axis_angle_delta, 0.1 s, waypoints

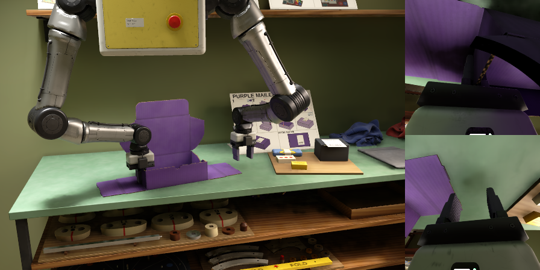R 330 -317 47, 0 0 -100, 38 -93 0, 54. L 165 89 18, 0 0 -100, 37 -93 0, 3. Base. Camera -1208 -107 534, 97 -3 -25, -3 -100 -1

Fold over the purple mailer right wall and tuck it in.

right position: -0.1 0.2 -2.9; rotation: 0.28 0.50 0.82 0.3
left position: 0.0 0.1 -0.8; rotation: -0.05 0.36 -0.93 0.2; gripper: 0.0
base: 0.0 0.0 0.0
